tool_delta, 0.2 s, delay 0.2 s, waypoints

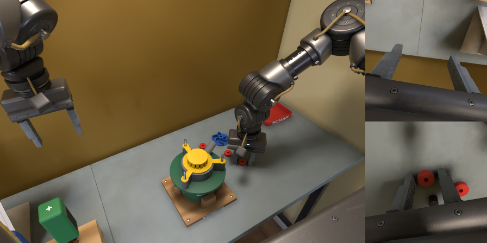R 176 618 512, 0 100 0, -98 0 21, 38. L -290 346 377, 0 100 0, -91 0 -41, 74. Camera 1432, -3 65 76, 100 4 0

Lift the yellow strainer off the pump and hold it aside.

R500500460500500500500 L512473510500500525500
